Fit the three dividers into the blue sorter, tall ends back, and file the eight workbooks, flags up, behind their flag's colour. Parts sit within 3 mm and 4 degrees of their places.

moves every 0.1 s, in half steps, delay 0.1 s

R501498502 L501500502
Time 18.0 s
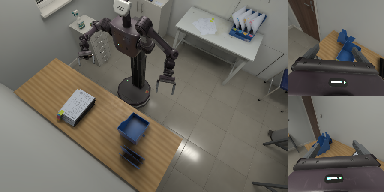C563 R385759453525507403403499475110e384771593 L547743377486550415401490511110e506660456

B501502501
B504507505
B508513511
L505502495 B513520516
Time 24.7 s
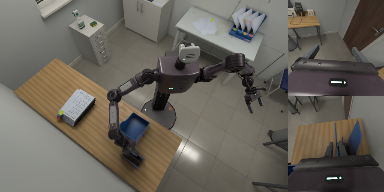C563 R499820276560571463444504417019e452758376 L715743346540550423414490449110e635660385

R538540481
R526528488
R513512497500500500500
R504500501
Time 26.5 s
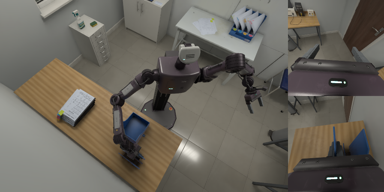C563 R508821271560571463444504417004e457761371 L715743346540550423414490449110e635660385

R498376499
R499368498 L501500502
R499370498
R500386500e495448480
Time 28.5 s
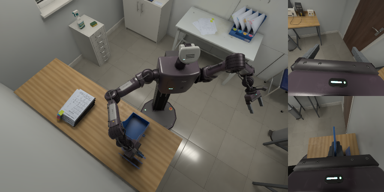C563 R507772270560570463445504417004e452739367 L715743346540550423414490449110e635660385

B491503485
B482506469
B474509453
B468512442
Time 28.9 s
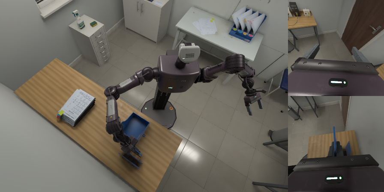C563 R498772278558571460439504421004e450739376 L711744341535550421411490455110e634660386

B463514435
B462514432
B463514433
B467513439
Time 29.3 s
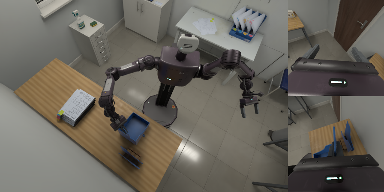C563 R475771314549570448425504434004e448739416 L697743333518550415404490473110e630660390

R503500495 B472511449
B480507463
B488504478
hold
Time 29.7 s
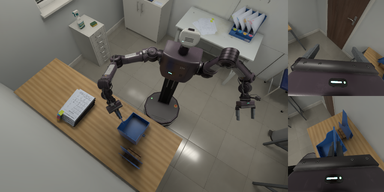C563 R465771339541570442416504446004e452739447 L686743327506550414401490487110e628660393

hold
hold
hold
hold
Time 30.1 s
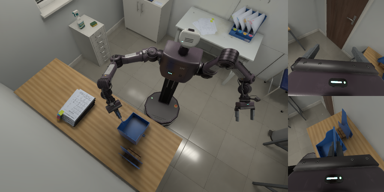C563 R464772338541571442416504446004e453739449 L685744325506550414401491488110e627660394

hold
hold
hold
hold
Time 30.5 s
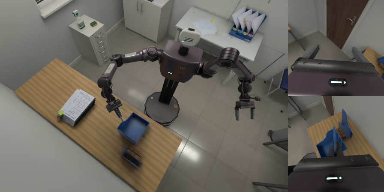C563 R464771340541570442416504446004e453739450 L686743327506550413401490488110e628660394

hold
R504498499500508500500
R505498495499518502500
R507500489499528502500
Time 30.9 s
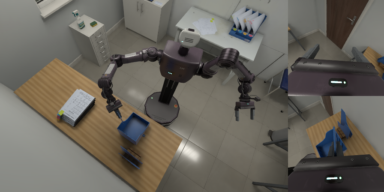C563 R464772338538571440414504450004e453739451 L685743326506550414401490488110e628660394

R508502484499538502500
R507504481499544502500
R505504483499548502500
R504502485499550502500
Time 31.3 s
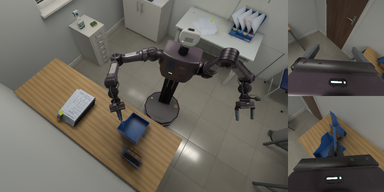C563 R465773335518571432403503477004e453741454 L686743326506550414401490488110e628660394

R505500487499552502500
R504500491501552502500
R504500491501550502500
R504502493501548502500
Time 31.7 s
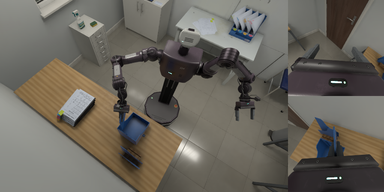C563 R466774331490571430401501516004e453743450 L686743326506550414401490488110e628660394

R503502495501548502500
R505498497499542502500
R504498499500534500500e513492450
R502498501500524500500
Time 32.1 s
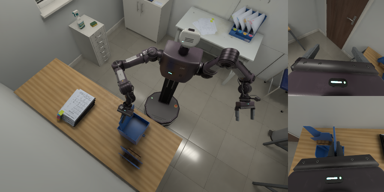C563 R467774330467571438412500547004e456744438 L686744326506550414401490488110e628660394

R502498501500516500500e507486473
R501498502500508500500
Re502488492
hold
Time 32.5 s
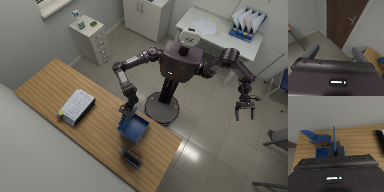C563 R467774329460571441417500556004e458742433 L686743326506550414401490488110e628660394

hold
hold
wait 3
R499498504
hold
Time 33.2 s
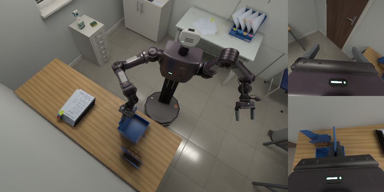C563 R467774329461571441417500556004e458741433 L686743326506550414401490488110e628660394

hold
hold
R506500500
R511502497e503490490
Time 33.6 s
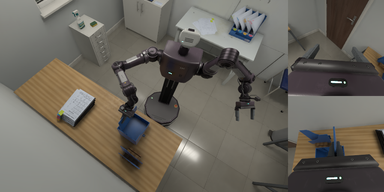C563 R466774329461571441417500556004e458741433 L686743326506550414401490488110e628660394

R509508498e502486494
R503512503e500492500
R501520504
R499526504
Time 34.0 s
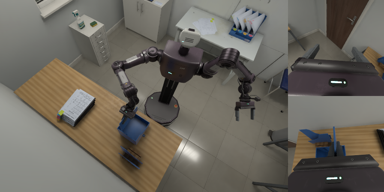C563 R468777329460571441417500556004e458739433 L686744326506550414401490488110e628660394

R499534504
R499540502
R502556501
R500568500
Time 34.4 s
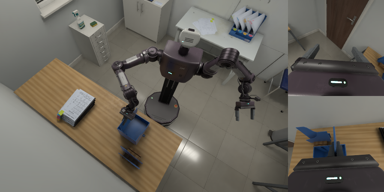C563 R468786328461571441417500556004e457742434 L686743326506550414401490488110e628660394

R499574502
R499572502498498501500
R499560504
R499542504500500500500
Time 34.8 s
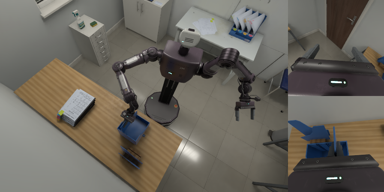C563 R467802328460570441417500555004e457747437 L686743326506550414401490488110e628660394

R501530502
R501526502
R501520502
R501516502
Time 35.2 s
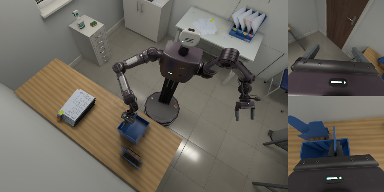C563 R467809328460570441417500556004e458749438 L686743326506550414401490488110e628660394

R501510502
hold
hold
hold
R499522502
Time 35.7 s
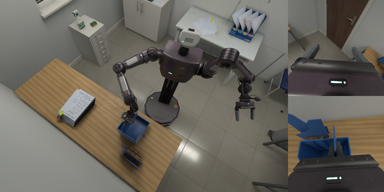C563 R467811328460570441417500556004e458750438 L686743326506550414401490488110e628660394

R499546502
R501564502
R501566504502500499500
R501556504
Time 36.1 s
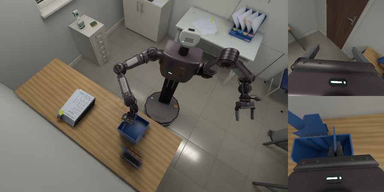C563 R467820328460570441417500556004e459753438 L686743326506550414401490488110e628660394

R501538504
R501526504
R501516504
R501506504
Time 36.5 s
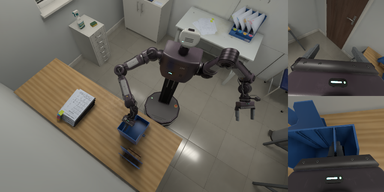C563 R467830328461571441417500556004e460755437 L686743326506550414401490488110e628660394

hold
hold
hold
R499504502501500498514
hold
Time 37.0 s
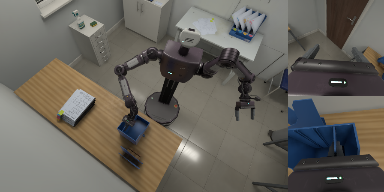C563 R467831328460570441417500556004e460756437 L686743326506550414401490488110e628660394

R501504502502500501500
hold
hold
R499496502
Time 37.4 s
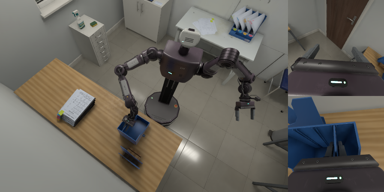C563 R468831328460571441417499556018e461756437 L686744326506550414401490488110e628660394

R504488509
R511476521
R522460535
R533444548
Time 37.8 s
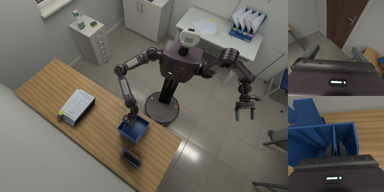C563 R468829330460571441417500556018e460755438 L686743326506550414401490488110e628660394

R532426552
R528412544
R521408532
R512416518
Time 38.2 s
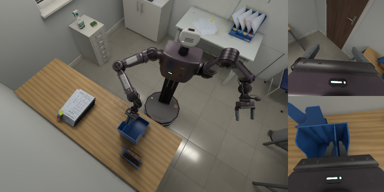C563 R475814340461570441417500555018e457752445 L686743326506550414401490488110e628660394

R504432507
R503452503
R501472502
R501486502
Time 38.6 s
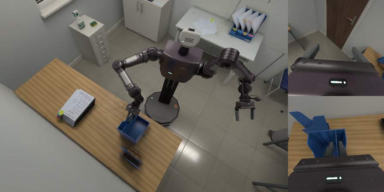C563 R477799343460571441417500556018e456749443 L686744326506550414401490488110e628660394

hold
hold
hold
B502499504
